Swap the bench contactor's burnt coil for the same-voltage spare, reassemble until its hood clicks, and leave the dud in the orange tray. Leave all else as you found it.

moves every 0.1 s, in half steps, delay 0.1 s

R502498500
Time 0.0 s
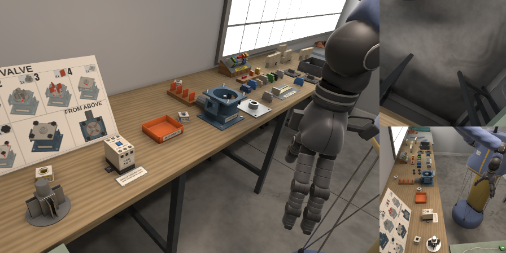C533 R561583341501600500474500403153t500408677i515590678m485590678e571466444

R497498508500502500500
R488498523500506502500
R473496548502512504500e504490537
R459494572504518504500e522460546
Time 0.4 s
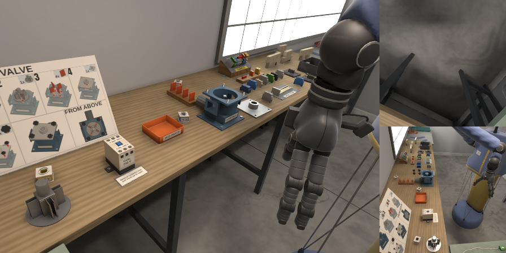C533 R559583344500600500471500404153t500408677i515590678m485590678e571466447

R447492589503526506500e525460555
R444492595505532507500e516480564
R444494597505534507500e508496565
R442494597505536509500e508498561
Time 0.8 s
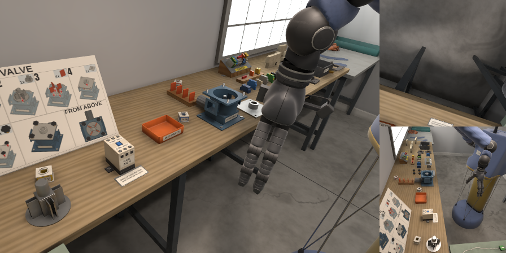C533 R548582363496600503453501412153t500408677i515590678m485590678e575460458

R442494597507536509500e513488554
R442492595507534509500e527466535
R445492591507532509500e527466533
R450492583505528509500e516486538
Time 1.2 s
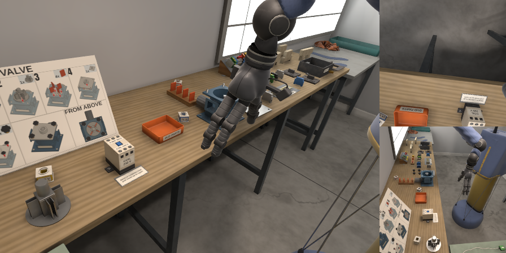C533 R535581384492599509432501427153t500408677i515590678m485590678e579456470

R457494568503520506500e507500535
R469496547504512502500
R484498523
R495498506502502502500
